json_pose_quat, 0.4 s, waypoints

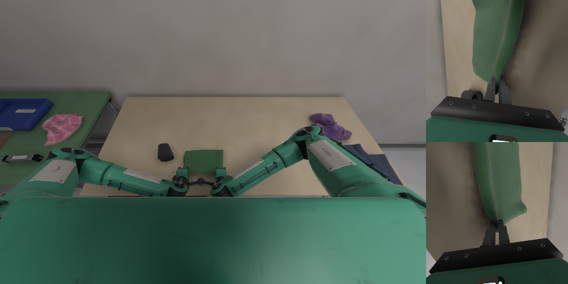R 395 -36 834, 70 -1 -71, 71 -1 70, 8. L 396 138 835, 70 -1 -71, -71 0 -70, 8. Base. Head 0 57. Camera 125 1 1549, 54 0 -84, 0 -100 0
{"right": {"position": [0.395, -0.036, 0.834], "rotation": [0.269, 0.658, 0.651, 0.266], "gripper": 0.008}, "left": {"position": [0.396, 0.138, 0.835], "rotation": [0.264, -0.652, 0.657, -0.271], "gripper": 0.008}, "base": [0.000, 0.000, 0.000], "head": [0.001, 1.000]}

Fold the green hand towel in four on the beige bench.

{"right": {"position": [0.386, -0.035, 0.825], "rotation": [0.277, 0.654, 0.648, 0.274], "gripper": 0.005}, "left": {"position": [0.386, 0.137, 0.826], "rotation": [0.270, -0.649, 0.655, -0.277], "gripper": 0.004}, "head": [0.003, 0.999]}
